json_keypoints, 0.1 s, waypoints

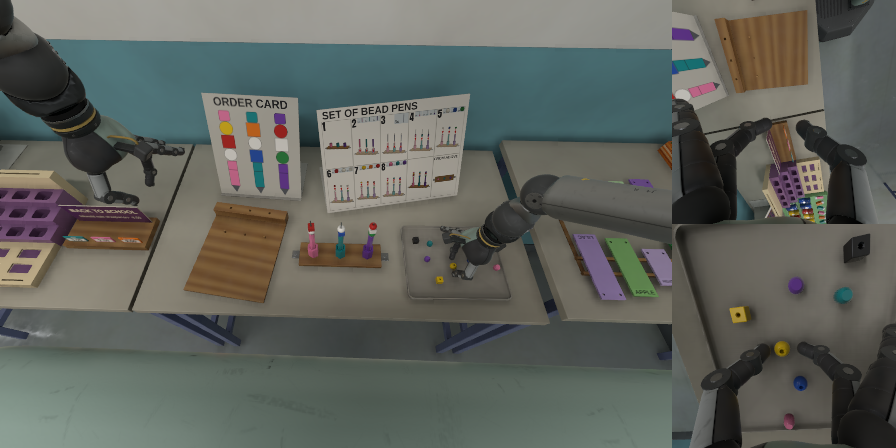R 456 -310 23, -1 17 -98, 100 0 -1, 30, tips 0 -25 145, 23 103 129, 0 23 146, -23 102 130. L 446 376 334, 0 -1 -100, -95 30 0, 27, tips 0 23 144, 23 -100 131, 0 -22 146, -23 -102 129. Base. Head 2 59. Camera 123 3 764, 52 2 -86, 4 -100 0
{"right": {"points": [457.2, -331.1, 140.9, 430.6, -310.3, 23.0, 481.0, -310.3, 22.4], "thumb": [0.0, -25.0, 145.3], "index": [23.0, 102.5, 128.9], "middle": [0.0, 23.1, 146.4], "ring": [-23.0, 102.3, 129.5]}, "left": {"points": [446.0, 377.0, 454.0, 423.8, 383.2, 333.9, 468.7, 369.1, 334.1], "thumb": [0.0, 23.1, 144.3], "index": [23.0, -100.2, 131.4], "middle": [0.0, -21.7, 146.3], "ring": [-23.0, -102.4, 129.1]}, "base": [0.0, 0.0, 0.000], "head": [0.035, 1.023]}

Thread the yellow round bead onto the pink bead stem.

{"right": {"points": [457.0, -331.0, 141.0, 434.9, -310.1, 23.1, 476.4, -310.1, 22.6], "thumb": [0.0, -19.0, 145.3], "index": [23.0, 102.2, 129.5], "middle": [0.0, 18.1, 146.4], "ring": [-23.0, 102.4, 129.7]}, "left": {"points": [446.2, 378.2, 453.9, 423.9, 383.4, 333.7, 469.0, 369.3, 334.0], "thumb": [0.0, 23.2, 144.3], "index": [23.0, -102.3, 130.0], "ring": [-23.0, -102.5, 129.1]}, "base": [0.0, 0.1, 0.000], "head": [0.025, 1.018]}
